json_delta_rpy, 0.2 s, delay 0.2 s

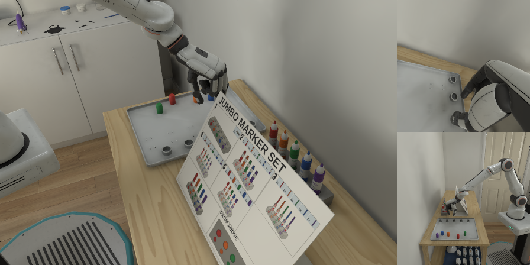R 663 -209 129, -4 -5 -100, 68 -73 1, 20, tips 21 37 177, 22 96 178, 9 61 105, -14 57 94, -30 56 84. Base. Camera 130 -900 715, 44 63 -64, 79 -61 -6

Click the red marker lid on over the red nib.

{"arm": {"position": {"x": -1.8, "y": 45.3, "z": -11.9}, "rotation": {"roll": 0.3, "pitch": -0.5, "yaw": 3.5}}}
